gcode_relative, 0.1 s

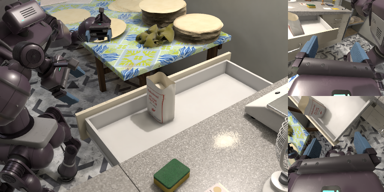R 582 -296 354, 49 35 -79, 11 -93 -35, 94. L 459 254 261, 16 -98 -7, -99 -16 -2, 94. Camera 957 -992 858, -18 79 -59, 98 19 -3

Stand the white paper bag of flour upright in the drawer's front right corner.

T1 G91 G1 X11.2 Y7.1 Z-6.9 A2.4 B2.5 C-1.0 S94.0
